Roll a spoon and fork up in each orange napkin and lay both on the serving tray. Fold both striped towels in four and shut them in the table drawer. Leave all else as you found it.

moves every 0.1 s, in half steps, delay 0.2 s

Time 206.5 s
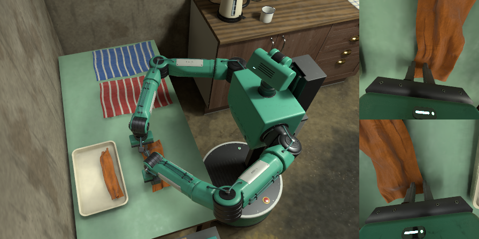C553 R460832449500600497404499472016e480771541 L478832404499600503596500528015e547747347

R508504503 L505500502
R508504503500500500497 L507500501500500500497
R508504503 L508500503
R508504503499500498497 L505500502500500500497
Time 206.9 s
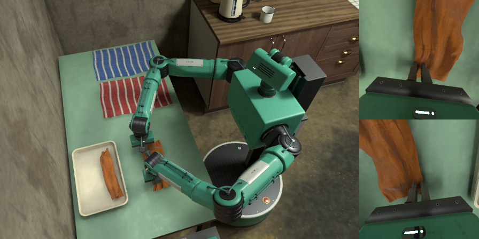C553 R461832449500600497404499472004e480771542 L479832404499600503596500528007e547747346

L505500502
R505504502 L505500502500500500497
R508504503
hold
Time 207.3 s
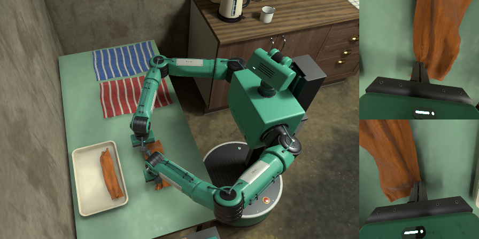C553 R462832449501600497404500472002e480771542 L480832404499600503596500528002e548747346

L503500501
hold
hold
R508486503 L507484501
R513468505 L510466502
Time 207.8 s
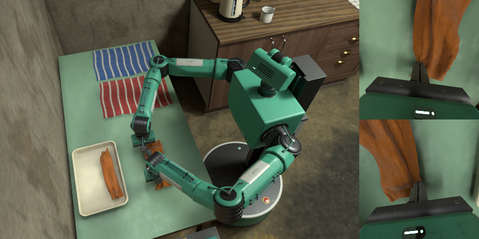C553 R462832449501600497404500472002e480771542 L480832405499600503596500528002e548747346

R516454506 L511454504
R516454506 L512452503
R520454506 L515454504e512476497
R523456507 L518456505e511474500
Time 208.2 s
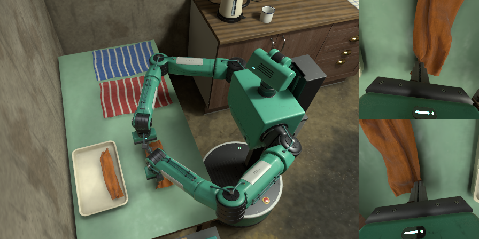C553 R465825450501600496404500472002e480768544 L482825405499600503596500528002e550744345

R528456509 L525458507
R533458510 L529458507
R538458512e503474512 L533458510
R539458514 L535458511
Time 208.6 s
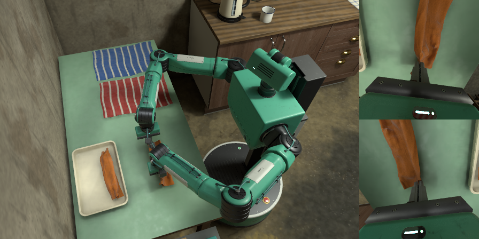C553 R470816452501600497404500472002e481764546 L486816406498600503596500528002e554738344

R539460514 L535460511
R535460511 L531460510
R528462509 L526462508e511480500
R523462507 L520462506e510478502
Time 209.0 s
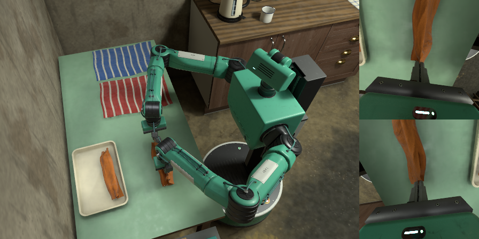C553 R478808454501600497404500471002e481759549 L493808408498600503596501528002e558734342

R518462505 L515462504
R515462504 L512462503
R512462503 L512462503
R511460504 L511460504
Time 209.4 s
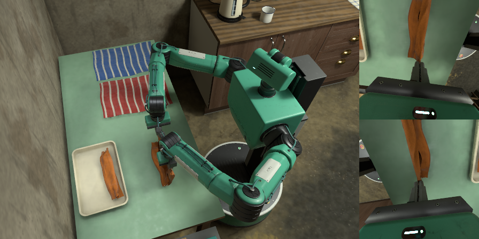C553 R482800456501600497404500471002e482755550 L496800409498600503596500528002e561730342

R511462504 L511462504
R511466504 L511466504
R507478501 L508478503
L503490501
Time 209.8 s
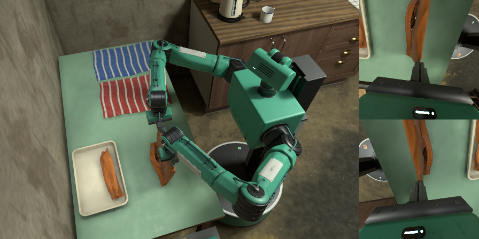C553 R484793456501600497404500472002e482752550 L498793410499600504596500528002e563727341

hold
R501500502
hold
hold
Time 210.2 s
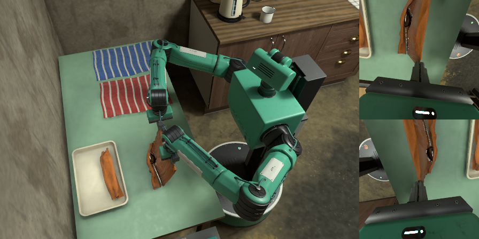C553 R484792456501600497404500471002e482751550 L498792410499600504596500528002e563727342

hold
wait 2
R488492497 L487490495e492496508
R471482493 L472482491e488496512
R463478490 L462478488e483496516
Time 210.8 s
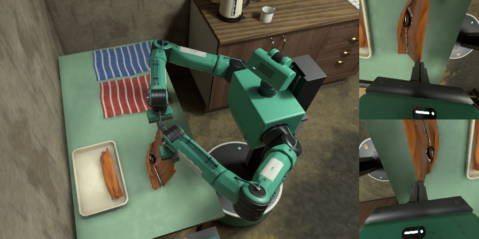C553 R483791456501600497404500471002e482751550 L497791410499600504596500529002e563727342

R462478488 L460478489
R461476486 L459476487
R462476488 L462476488
R465476489 L465478489
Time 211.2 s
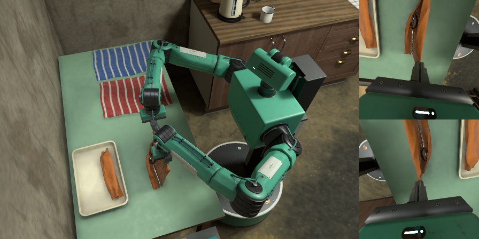C553 R474787453501600497404500471002e482750546 L488787407499600504596500528002e560726345

R467478490e501486482 L469478490
R473480492 L473480492
R475480493 L475480493
R478478494 L477480493
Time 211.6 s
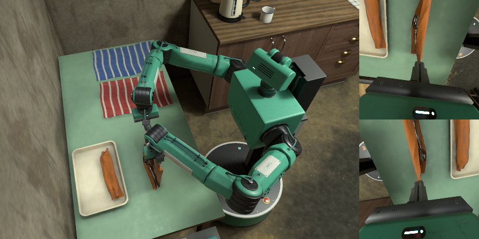C553 R467783451501600497404500471002e482747543 L481782405499600504596500529002e557726347

R478478494 L477478493e488494516
R480476494 L480476494e488492518
R479476492 L480474494e486496517
R479476492 L478476494e485498515
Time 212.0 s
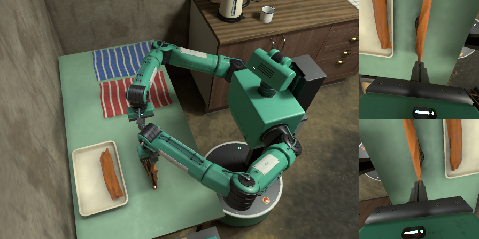C553 R462778450501600497404500471002e483745540 L476778403499600504596500529002e555724350

R480478494 L478478494
R481480495 L480480494
R483482496 L484480494
R490486498 L490488498
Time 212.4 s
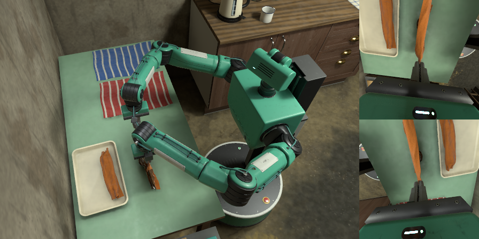C553 R457774448501600497404500471002e483743536 L471774401499600503596500529002e553724353

hold
L503498501
hold
hold
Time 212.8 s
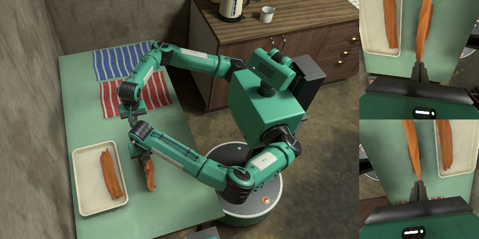C553 R456772447501600497404500471002e483742535 L470772401499600503596500529002e552724354

hold
hold
hold
hold
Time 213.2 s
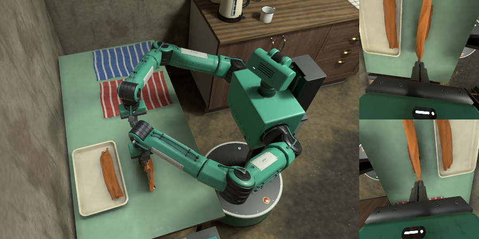C553 R456773447501600497404500471002e483742535 L470772401499600503596500529002e552724354

hold
hold
hold
hold
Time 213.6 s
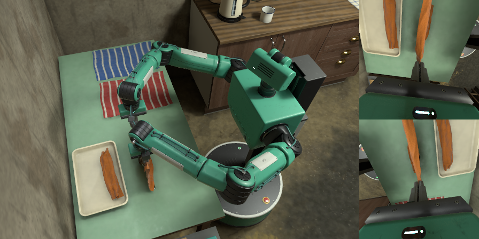C553 R456773447501600497404500471002e483742535 L470772401499600503596500529002e552724354

hold
hold
hold
R498478501 L497478499
R494458501 L493458499
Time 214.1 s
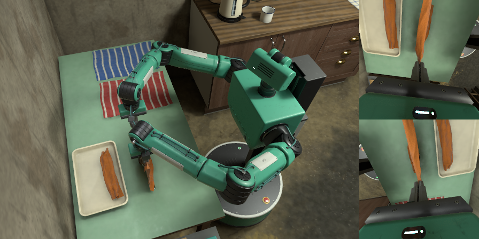C553 R456773447501600497404500471002e483742535 L470772401499600503596500529002e552724354

R494448501e512462484 L492448501500502500500
R493452503e516454486 L493450503e492482526
R490454507e513462490 L491454508
R489460514e508476492 L489460514
